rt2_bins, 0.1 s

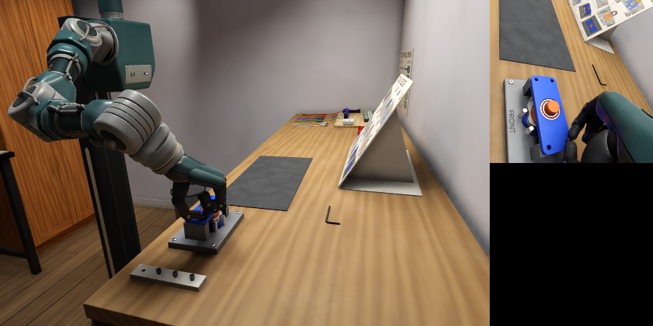R 568 -444 56, 0 0 -100, 62 78 0, 0, tips 17 36 106, 19 54 109, 7 45 70, -10 42 62, -22 41 56. Base. Camera 832 -896 318, -35 89 -30, 94 35 -6

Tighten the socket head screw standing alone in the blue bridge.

0 128 128 128 128 128 128 246 128 127 128 128 130 128 128 128 128 128 128 128 128 128 128 128 128 128
